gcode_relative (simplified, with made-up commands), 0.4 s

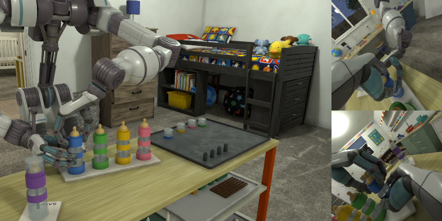R 566 -228 76, 64 73 -25, 75 -66 -1, 42, tips 22 26 153, 29 89 154, 6 89 154. L 567 -220 132, 1 0 -100, 40 92 0, 38, tips 22 -28 153, 31 -85 154, 6 -88 155. Base. Camera 1442 -705 509, -66 70 -27, 72 69 4

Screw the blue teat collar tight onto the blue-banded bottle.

T1 G91 G1 X0.0 Y0.0 Z0.0 A0.0 B0.0 C0.0 S27.7
T2 G91 G1 X1.9 Y2.5 Z-1.0 A-0.4 B0.2 C-40.2 S23.3
